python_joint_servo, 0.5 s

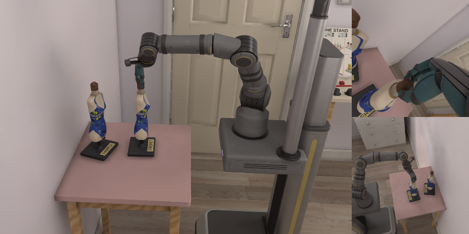R joints 113 -32 106 85 -4 72 72, 503 10 1042, 0 0 -100, 31 -95 0, 21, tips 13 21 104, 20 55 105, 5 55 106. Torso joints 484. Base. Camera 343 1286 1627, 1 -87 -50, -100 -3 3
arm.servo_j([1.964, -0.556, 1.847, 1.485, -0.073, 1.259, 1.261])
arm.gripper.move(0.021)
arm.move_thumb(0.013, 0.021, 0.104)
arm.move_index(0.020, 0.055, 0.105)
arm.move_middle(0.005, 0.055, 0.106)
torso.move(0.484)
base.move(0.000, 0.000, 0.000)

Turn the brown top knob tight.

arm.servo_j([2.231, -0.820, 1.873, 1.141, 0.133, 1.693, 1.586])
arm.gripper.move(0.006)
arm.move_thumb(0.014, 0.032, 0.101)
arm.move_index(0.019, 0.051, 0.104)
arm.move_middle(0.005, 0.049, 0.103)
